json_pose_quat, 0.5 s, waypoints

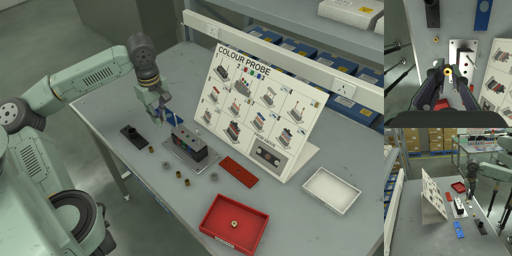R 601 213 166, 0 -1 -100, 100 -3 0, 13. Base. Camera 267 -413 820, 41 56 -72, 73 -67 -11
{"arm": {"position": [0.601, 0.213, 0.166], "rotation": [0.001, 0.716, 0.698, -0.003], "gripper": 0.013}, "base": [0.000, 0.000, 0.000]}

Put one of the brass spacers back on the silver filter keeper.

{"arm": {"position": [0.659, 0.212, 0.176], "rotation": [0.000, 0.716, 0.698, -0.001], "gripper": 0.010}}
